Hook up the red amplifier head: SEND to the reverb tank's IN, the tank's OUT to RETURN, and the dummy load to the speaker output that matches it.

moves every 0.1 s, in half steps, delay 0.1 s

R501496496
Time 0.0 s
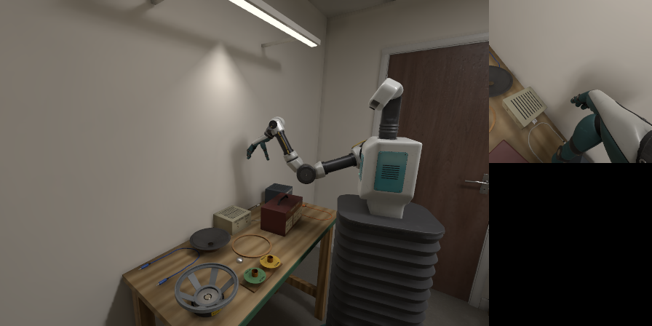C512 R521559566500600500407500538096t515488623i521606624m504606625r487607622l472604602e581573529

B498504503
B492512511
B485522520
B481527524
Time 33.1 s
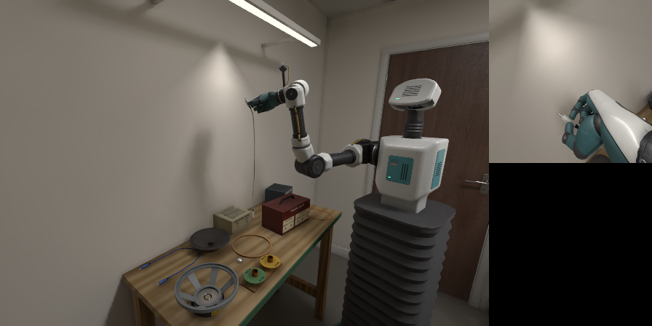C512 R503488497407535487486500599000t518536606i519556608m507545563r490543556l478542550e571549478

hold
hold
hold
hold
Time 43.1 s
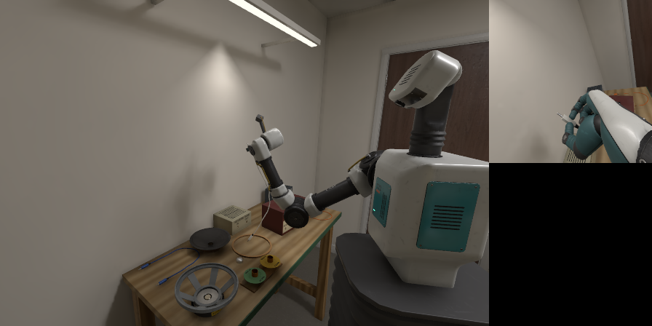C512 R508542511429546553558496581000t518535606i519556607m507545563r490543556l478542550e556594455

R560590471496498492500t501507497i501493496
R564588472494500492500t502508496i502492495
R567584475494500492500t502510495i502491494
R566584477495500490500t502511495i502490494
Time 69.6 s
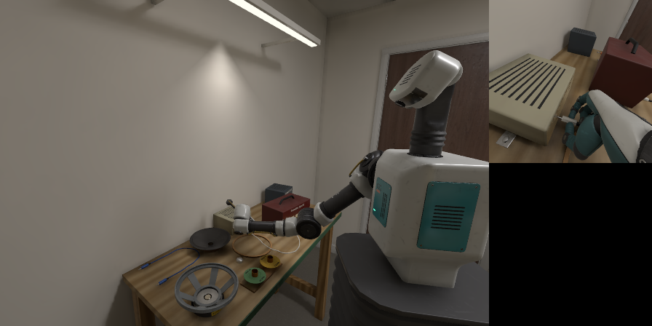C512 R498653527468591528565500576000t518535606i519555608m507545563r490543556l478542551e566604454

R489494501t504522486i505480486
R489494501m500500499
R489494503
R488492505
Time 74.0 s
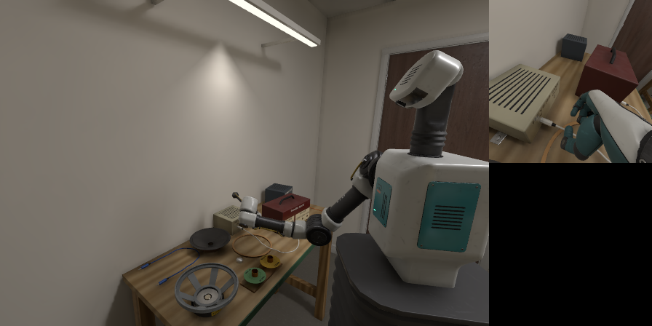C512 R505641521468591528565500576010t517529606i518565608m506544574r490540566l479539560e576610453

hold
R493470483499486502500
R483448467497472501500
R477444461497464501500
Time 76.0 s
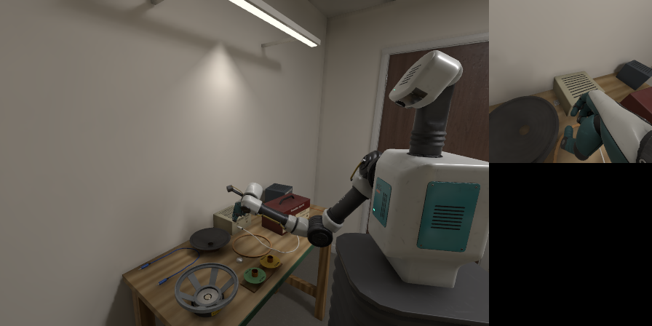C512 R487625504461592496494502600010t517529606i518565608m506544574r490540566l479539560e577611452

B517499549
R494502500500500500500 B521500561
B524500570
B525500573
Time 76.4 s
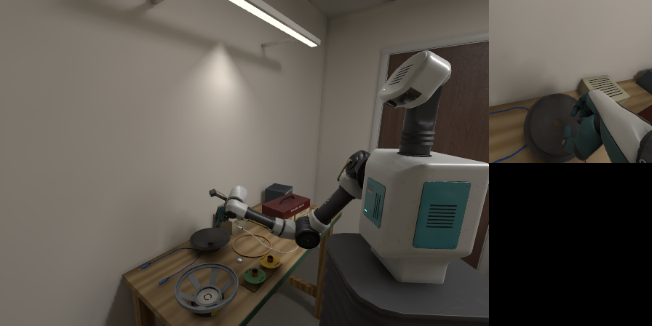C512 R464626487462592490480502598010t517529606i518565608m506544574r490540566l479539560e562611449

B524500570
B521500563
B517500551
R507494498 B511499535
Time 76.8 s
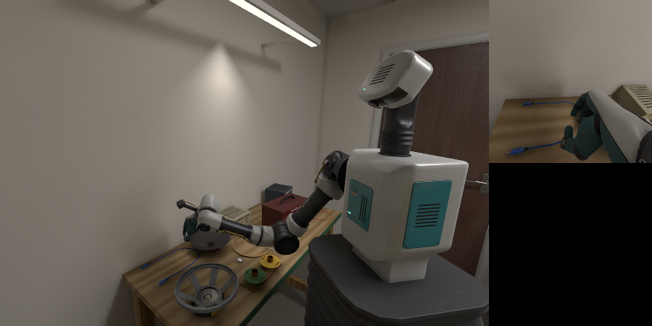C512 R436626458464592484462502592010t517529606i518565608m506544574r490540566l479539560e540611441

B505500517
hold
hold
hold
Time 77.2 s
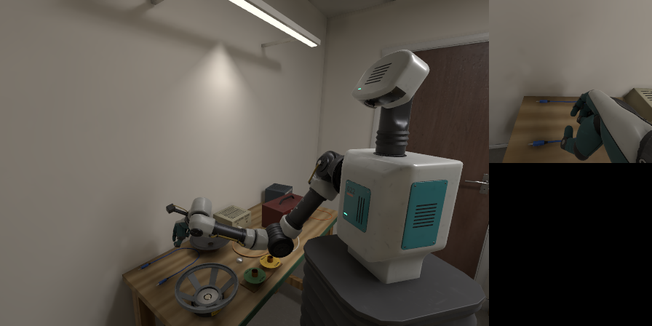C512 R431625451465592482458502591010t517529606i518565608m506544574r490540566l479539560e534612437

hold
hold
R491512495503486499500
R482526490503472497500
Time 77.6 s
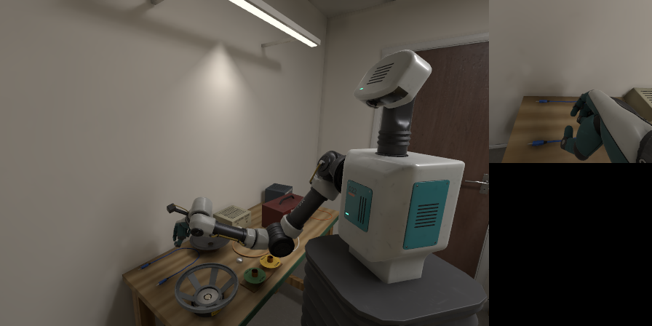C512 R431626451465592482457502590010t517529606i518565608m506544574r490540566l479539560e534611437

R480538485504464495500
R480536479501462496500
R478534478501464498500
R476530482499466502500
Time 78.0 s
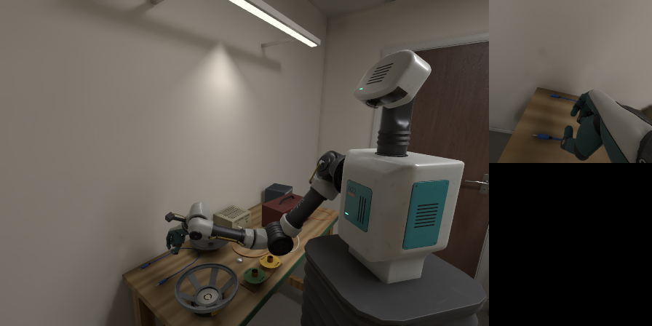C512 R427634448474593476436502577010t517529606i518565608m506544574r490540566l479539560e534611438

R481528488499470502500
R484526491499474504500
R488524492499478504500
R492526491499480502500
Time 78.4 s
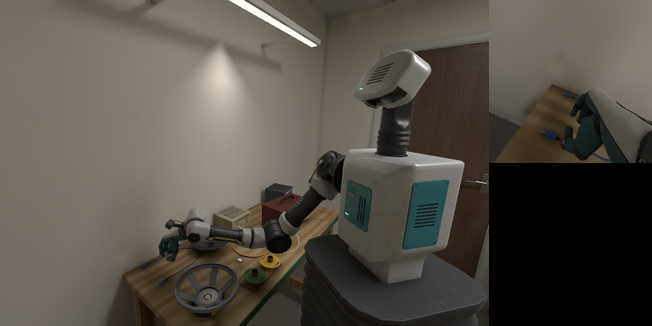C512 R423640445478593470422501562010t517529606i518565608m506544574r490540566l479539560e533610440

R497526491501482503500
R501522490501484503500
R502514492
hold
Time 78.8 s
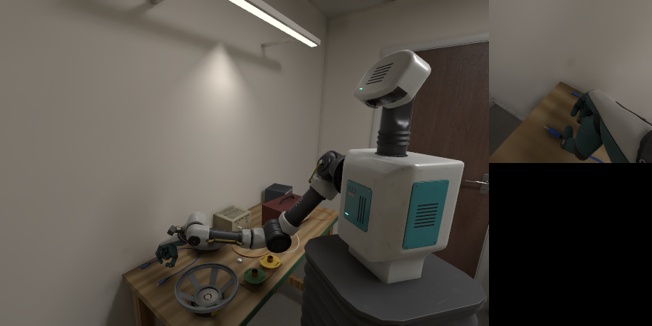C512 R422646444481593468415500552010t517529606i518565608m506544574r490540566l479539560e533610441

hold
hold
R506516487
R507538477
R509548473
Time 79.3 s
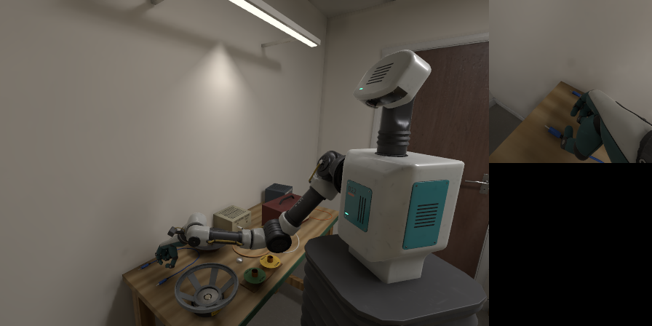C512 R422647443480593468415500552010t517529606i518565608m506544574r490540566l479539560e533610440

R502538480
R501530484
R500522487
R499516491
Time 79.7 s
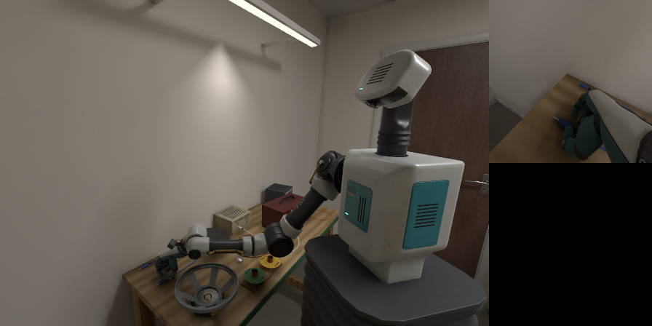C512 R422656439481593468415500552010t517529606i518565608m506544574r490540566l479539560e533611436

R498512493
R499506496
hold
hold
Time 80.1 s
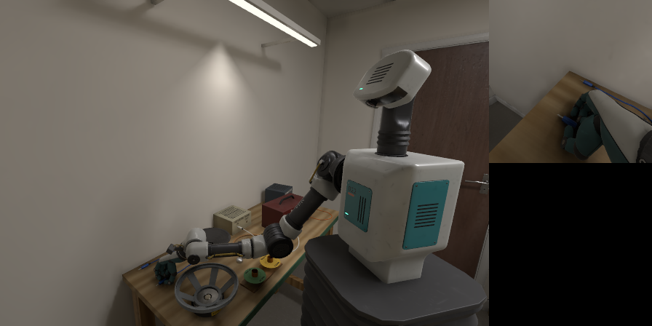C512 R421660438481593468415500552010t517529606i518565608m506544574r490540566l479539560e533611434

Rt500505500i500495500
hold
Ri500495500
Ri500495500
Rt500501500i500495500
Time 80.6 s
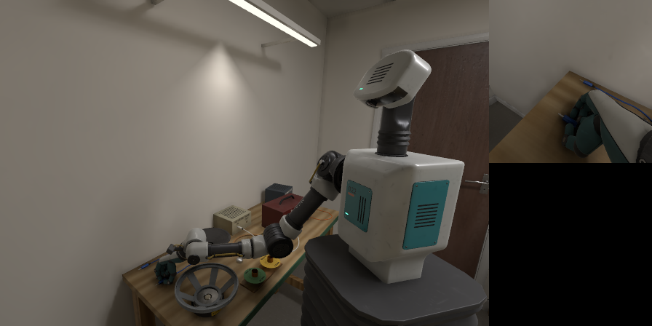C512 R421660438481593468415500552003t517534606i518560608m506544574r490540566l479539560e533611434

Rt500499500i500499500
Rt500500498i500498498r500500499
Rt501503497i501496497m500500497r500500497l501501498
Rt501506497i501494497
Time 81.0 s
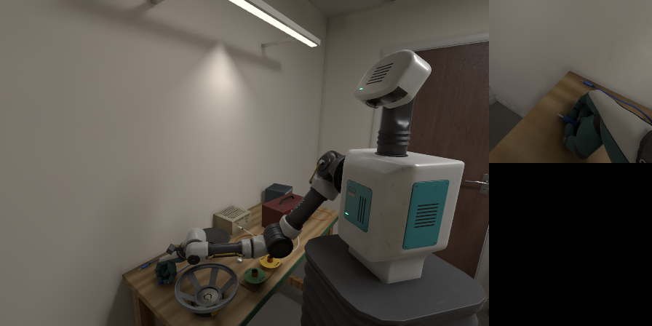C512 R421660438481593468415500552003t517533606i518558608m506544574r490540566l479539560e533611435

Rt501505498i501495498m500500497r500500497l501500497
Rt500506498i501494498m500500497r500500497l500500497
Rm500500497r500500497
Rt501506498i501494497m500500497r500500497l500500498
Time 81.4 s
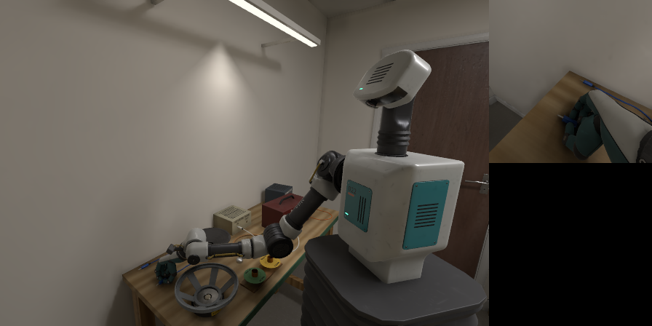C512 R422660438481593468415500552000t518535605i519556607m506544570r490540562l479539556e533611434

Rt501507498m500500497r500501497l501501498
hold
Ri501493497m500500497r500501498l500501498
hold
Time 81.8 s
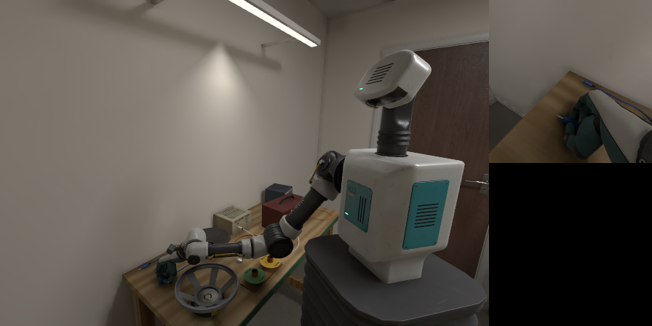C512 R422660438481593468415500552000t517535606i519556608m506544566r490541558l479540553e533611434

hold
R496490492497502501500t502510495i502490494m500501499r499501499l500501499
R488480486494502504500t502511494i502489493m500501499
R480468477492504506500t502512494i502489493r500501499l500501499
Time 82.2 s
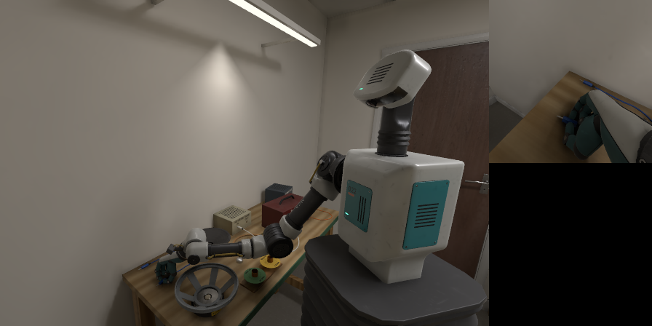C512 R421659437480593468415500553000t517535606i519556608m506544564r490541557l479541552e532611434

R474456471491504508500r500501499
R464438461489506509500
R459426457486508510500i496490494
R459412459486510512500
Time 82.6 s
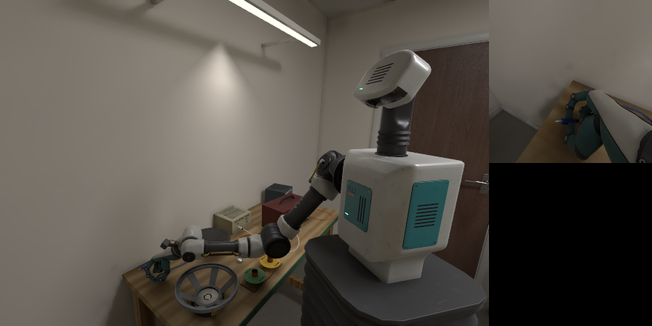C512 R415652432475589463417500555000t516536606i526554607m506545563r490542556l478542551e529609431

R462404469487510513500
R465396478487510515500
R471392484487510515500
R479390493489512513500
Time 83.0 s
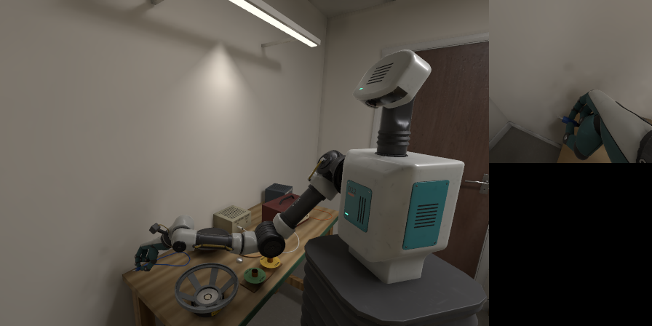C512 R406633425464583456421498561000t517536606i519556609m506545563r490543556l478542551e524605428

R485390499491514514500
R489386503491514514500
R494390506492514512500
R496388513494516513500
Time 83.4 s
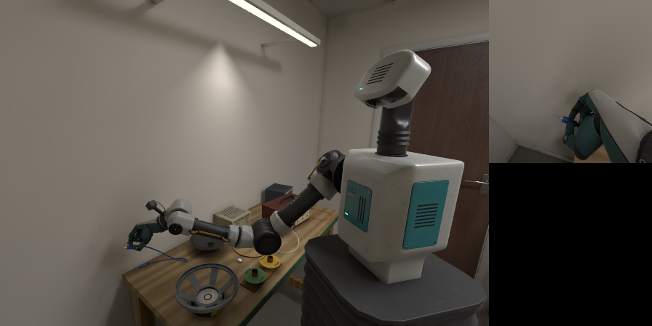C512 R402611425452575455427495568000t517536606i519556609m506545563r490543556l478542551e520602427

R498390518494518513500
R499388523493520515500t503512494
R502390526493520515500
R502390528495520515500
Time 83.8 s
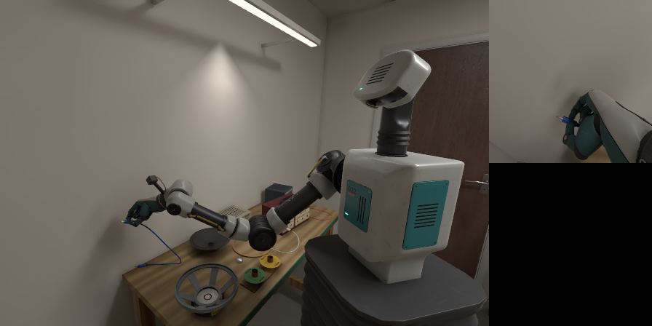C512 R400589428440568458437492577000t517536606i519556609m506545563r490543556l478542551e516597426

R502392528496520513500
R503392528494520513500
R505390529493520515500
R506390527495520515500
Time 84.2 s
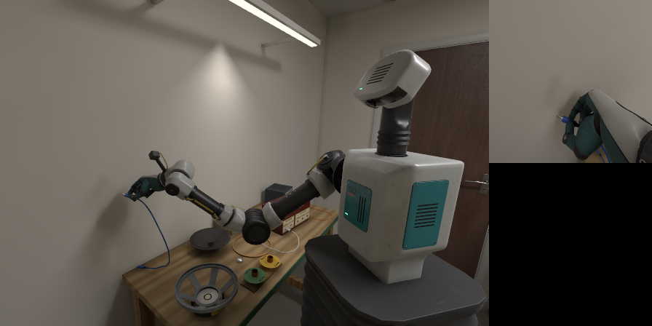C512 R400567435429560464449490586000t518536606i519556609m506545563r490543556l478542551e510591426

R509392524495520515500
R514392521493520517500
R519390519493520517500
R528392517493520515500
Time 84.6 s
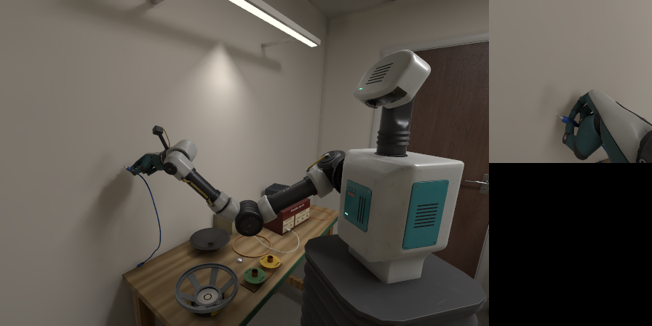C512 R401545441418550473463489592000t518536606i519556609m506545563r490543556l478542551e505583425

R537394516495522515500t503511495i503488492
R550402514494524517500
R564408510494526517500
R580422501493528515500
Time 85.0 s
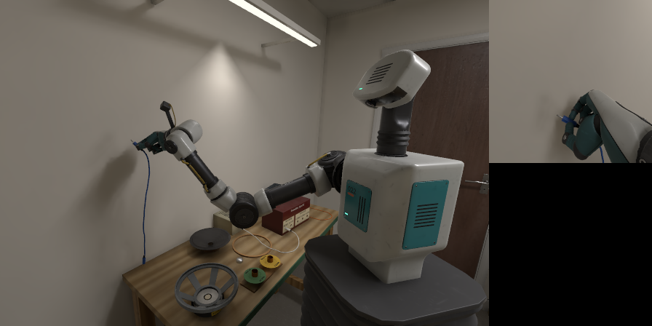C512 R407524445410540484479490597000t518535606i518556608m506545563r490543556l478542551e501574422

R592434494492530512500
R597448487490530511500
R595460487491528510500
R584472487491524508500
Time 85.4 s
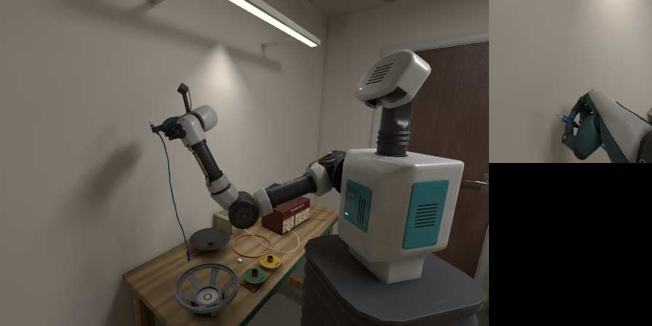C512 R424511445405530501500495600000t519535606i519555608m506545563r490543556l478542551e500571414

R568482491492518506500
R540490494494510504500
hold
R503498499
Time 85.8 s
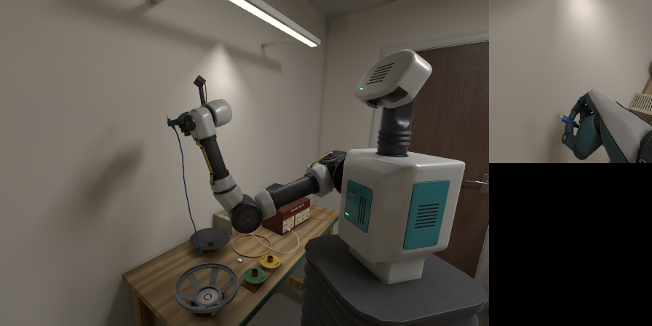C512 R437507444404526512513501599000t519535606i519555608m506545563r490543556l478542551e502571407

hold
hold
hold
hold
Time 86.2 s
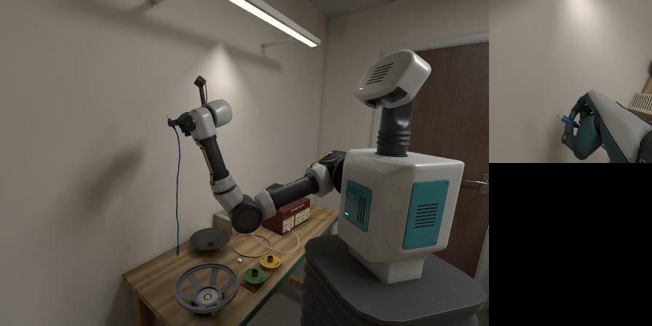C512 R437507444404526512513501599000t519535606i519555608m506545563r490543556l478542551e502571407

R506496496
R506496496
hold
hold
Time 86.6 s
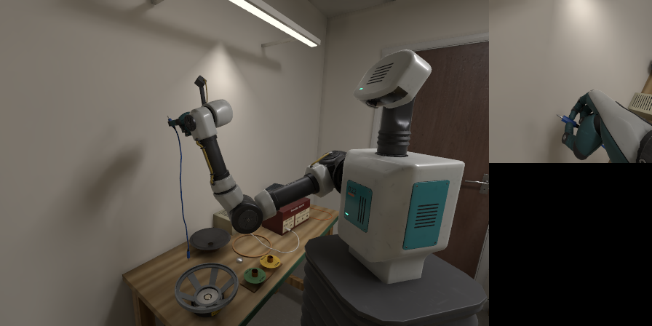C512 R438507444404526512513501599000t519535606i519555608m506545563r490543556l478542551e502571406

hold
hold
hold
hold
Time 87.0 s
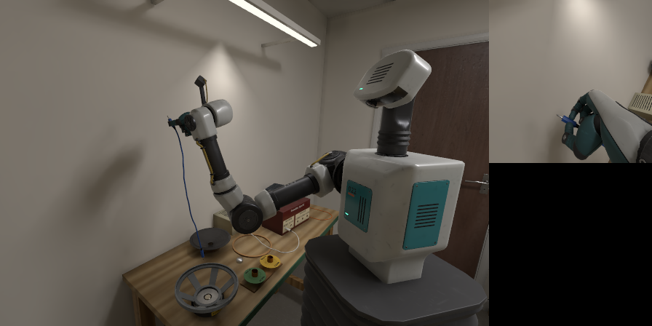C512 R438507444404526512513501599000t519535606i519555608m506545563r490543556l478542551e502571406

hold
B498500495
B493499483
B487497466
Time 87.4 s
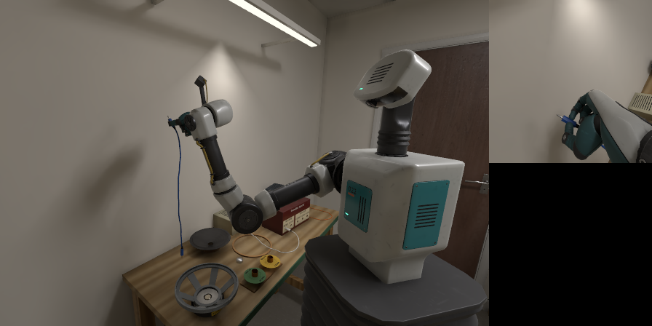C512 R438507444404526513513501599000t519535606i519555608m506545563r490543556l478542551e502571407

B481496450
B476495437
B473495429
B472495428
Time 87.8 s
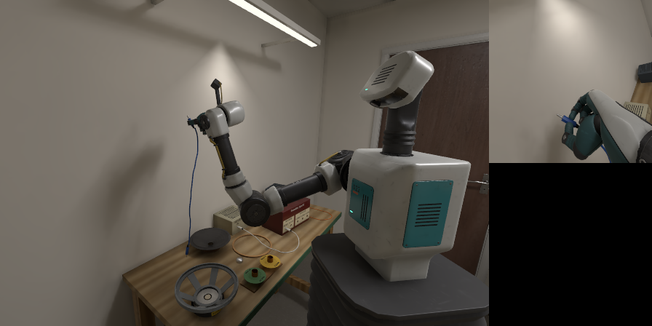C512 R453507466407526525526501597000t519535606i519555608m506545563r490543556l478542551e512571421

B473495431
Rt501511495i503488492 B476496438
B482497450
B487498465
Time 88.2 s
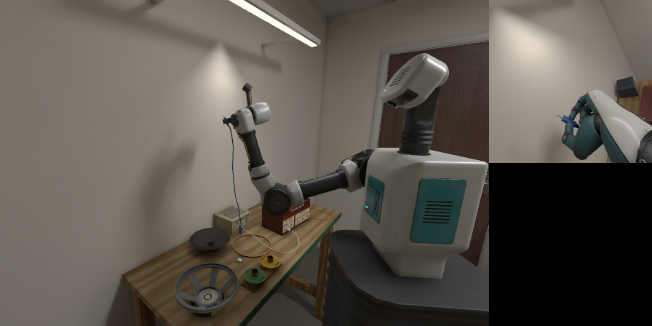C512 R484507495413526542544501590000t519535606i519555608m506545563r490543556l478542551e531571438

B494498482
hold
hold
hold
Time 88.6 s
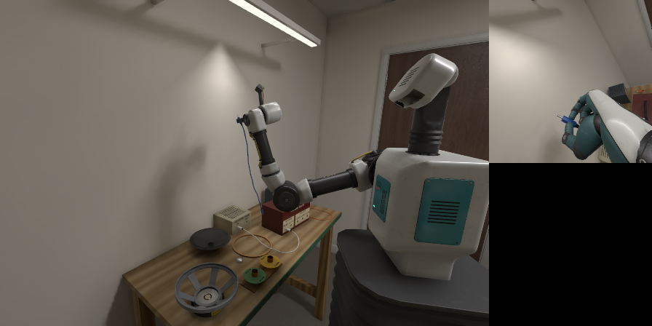C512 R495506502416526548550501587000t518535606i519555608m506545563r490543556l478542551e539571443

hold
hold
hold
hold
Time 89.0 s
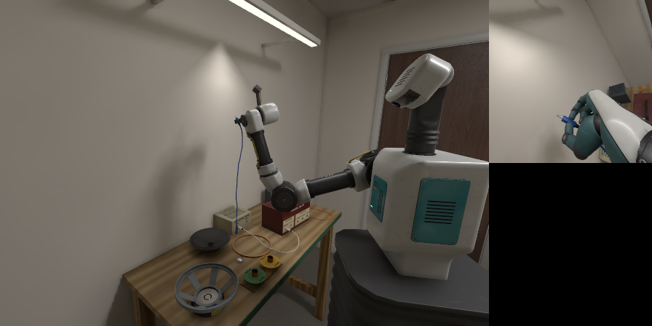C512 R493507503416526548550501587000t518535606i519555608m506545563r490543556l478542551e538571443

hold
hold
hold
hold
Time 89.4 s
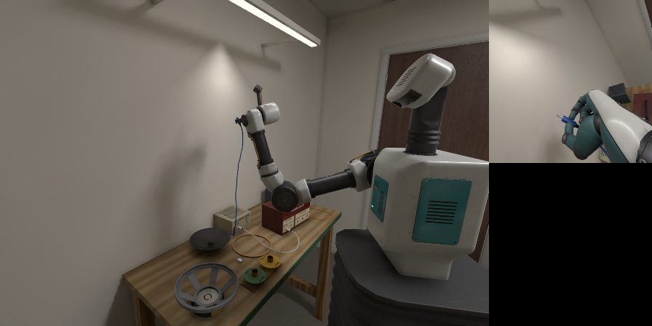C512 R494507503416526548550501587000t518535606i519555608m506545563r490543556l478542551e538571443

hold
hold
hold
hold
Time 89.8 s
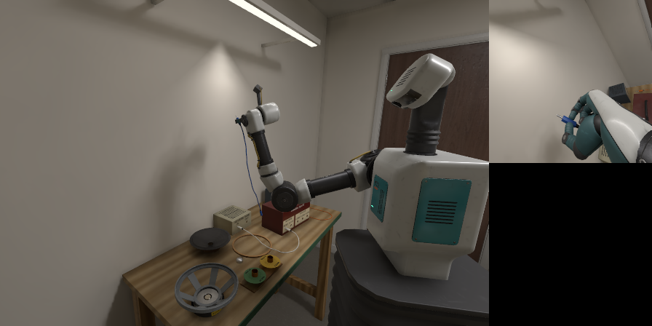C512 R494507503416526548550501587000t518535606i519555608m506545563r490543556l478542551e538571443

hold
hold
hold
hold
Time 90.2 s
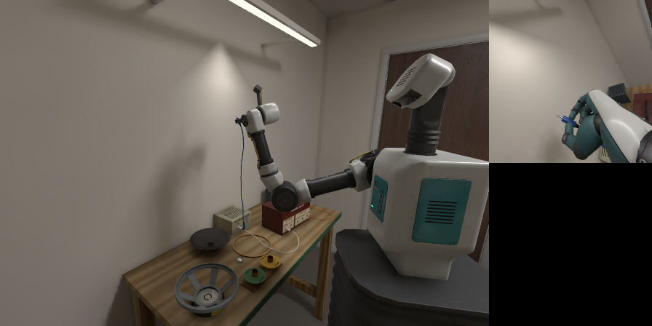C512 R494507503416526548550501587000t518535606i519555608m506545563r490543556l478542551e538571443

hold
hold
R503496497
hold
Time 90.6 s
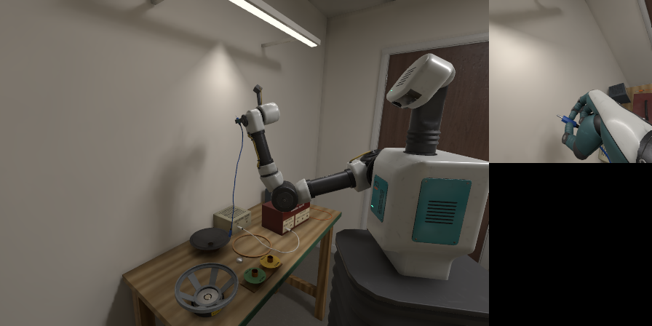C512 R494507503416526548550501587000t518535606i519555608m506545563r490543556l478542551e538571443

hold
hold
hold
hold
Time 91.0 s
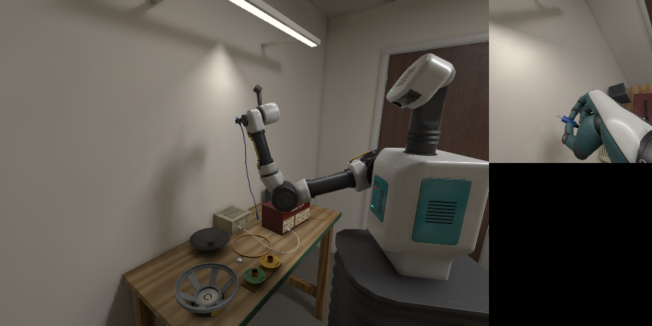C512 R494507503416526548550501587000t518535606i519555608m506545563r490543556l478542551e538571443

hold
hold
hold
hold
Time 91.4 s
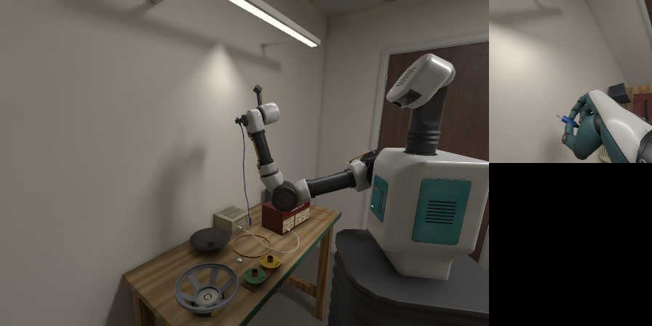C512 R494507503416526548550501587000t518535606i519555608m506545563r490543556l478542551e538571443

hold
hold
hold
hold
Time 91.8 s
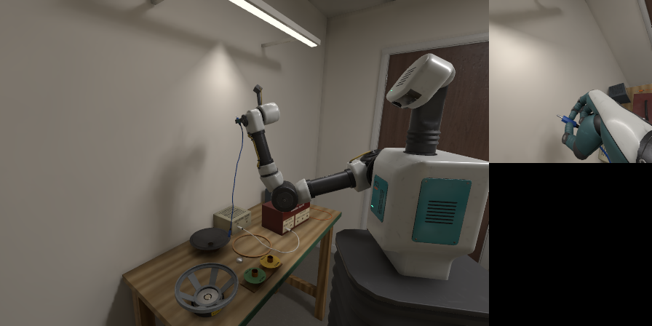C512 R494507503416526548550501587000t518535606i519555608m506545563r490543556l478542551e538571443

hold
hold
hold
hold
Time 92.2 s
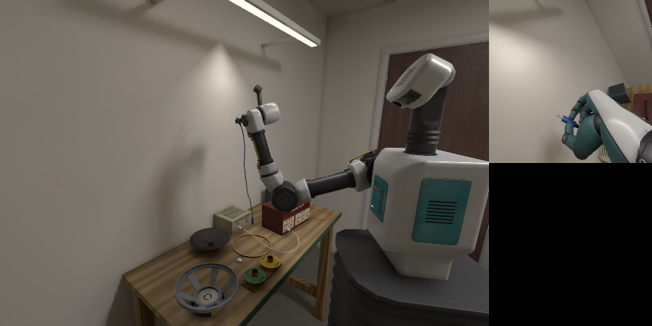C512 R494507503416526548550501587000t518535606i519555608m506545563r490543556l478542551e538571443

hold
hold
Rt500511495i503488491
hold
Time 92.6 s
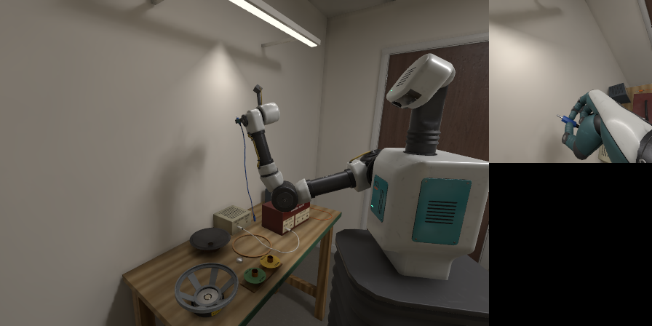C512 R494507503416526548550501587000t518535606i519555608m506545563r490543556l478542551e538571443

hold
hold
hold
hold
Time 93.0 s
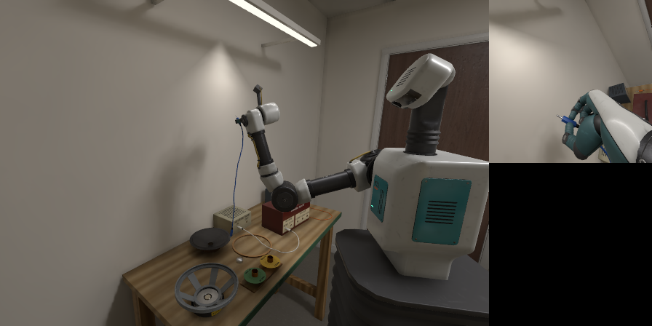C512 R494507503416526548550501587000t518535606i519555608m506545563r490543556l478542551e538571443

hold
hold
hold
hold
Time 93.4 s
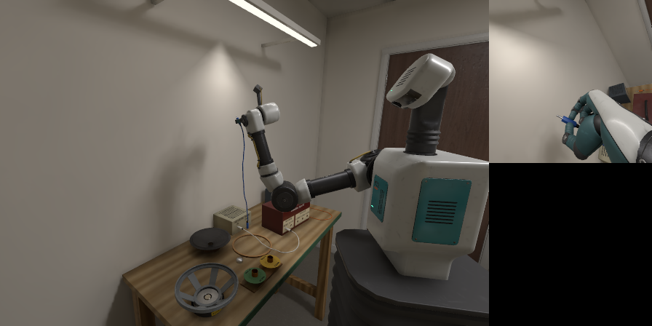C512 R494507503416526548550501587000t518535606i519555608m506545563r490543556l478542551e538571443

hold
hold
hold
hold
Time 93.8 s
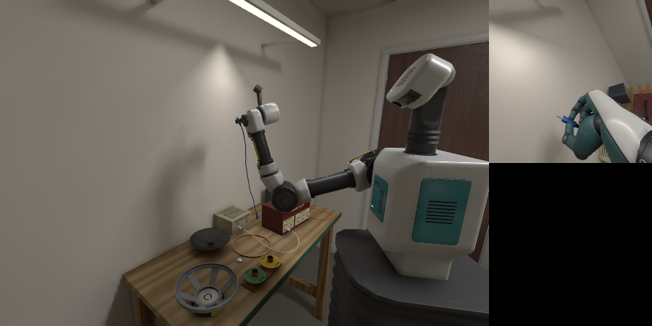C512 R494507503416526548550501587000t518535606i519555608m506545563r490543556l478542551e538571443

hold
hold
hold
hold
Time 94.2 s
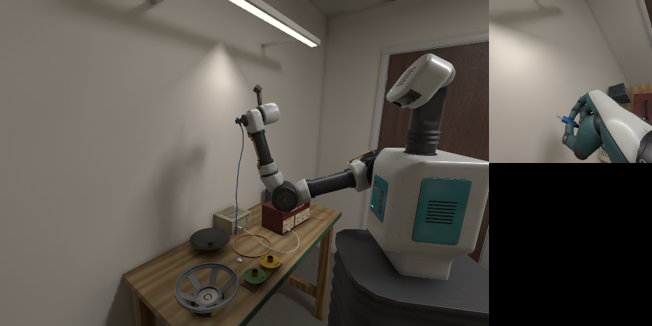C512 R494507503416526548550501587000t518535606i519555608m506545563r490543556l478542551e538571443

hold
hold
hold
hold
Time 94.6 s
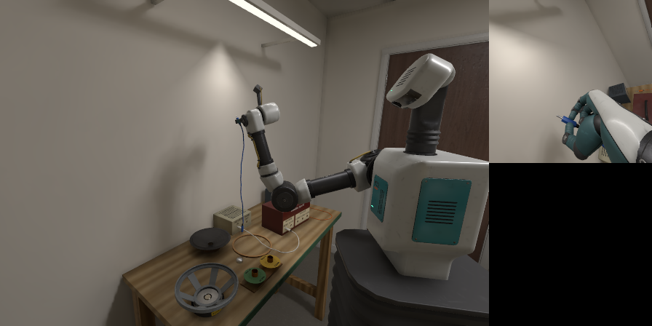C512 R494507503416526548550501587000t518535606i519555608m506545563r490543556l478542551e538571443

hold
hold
hold
hold
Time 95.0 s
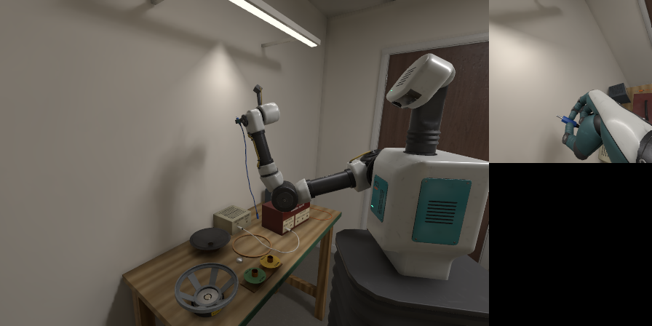C512 R494507503416526548550501587000t518535606i519555608m506545563r490543556l478542551e538571443

hold
hold
hold
hold
